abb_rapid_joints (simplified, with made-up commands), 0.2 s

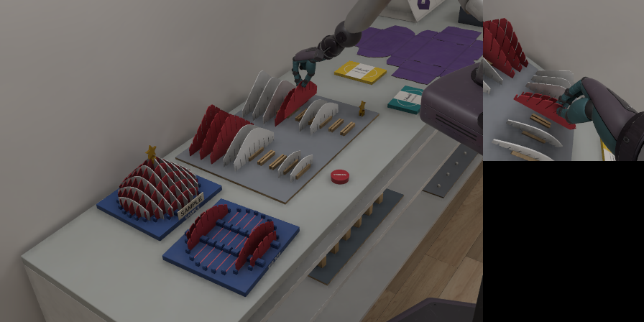R joints 10 69 19 82 -27 -13 -4, 696 91 135, 16 6 -99, 91 38 17, 0, tips 15 39 125, 24 52 126, 6 53 126, -10 41 61, -22 40 55. Torso joints 867. Base. Camera -657 1034 997, 73 -38 -57, -51 -86 -7
MoveAbsJ [10.2,68.7,18.5,82.0,-26.6,-12.6,-4.2], v10, fine, tool0;
g_MoveTo 0.0;
Set_thumb [15.0,38.9,124.7];
Set_index [24.0,52.1,125.7];
Set_middle [5.9,52.7,126.0];
Set_ring [-10.2,40.9,60.9];
Set_little [-21.8,40.4,55.0];
Set_torso [867.4];
Set_base [0.0,0.0,0.0];

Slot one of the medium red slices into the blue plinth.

MoveAbsJ [5.2,61.7,15.4,88.0,-21.1,-13.1,-3.1], v200, fine, tool0;
Set_thumb [15.9,45.2,122.9];
Set_index [23.2,48.7,124.6];
Set_middle [5.7,49.8,124.7];
Set_ring [-10.5,40.3,61.3];
Set_little [-21.4,40.4,55.0];
Set_base [-0.1,0.1,0.0];
